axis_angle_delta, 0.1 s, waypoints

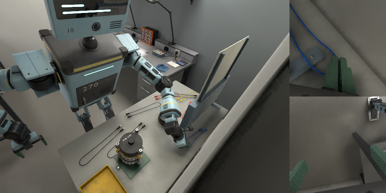R 30 -446 716, -1 2 -100, 0 100 2, 110. L 672 269 788, 52 42 -75, 64 -77 1, 3. Base. Camera 742 -280 1563, -50 56 -66, 69 72 9

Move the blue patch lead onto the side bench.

right position: 0.0 0.0 0.0
left position: -2.4 -2.1 0.3; rotation: -0.64 0.77 0.00 11.0; gripper: 0.0
base: 0.0 0.0 0.0
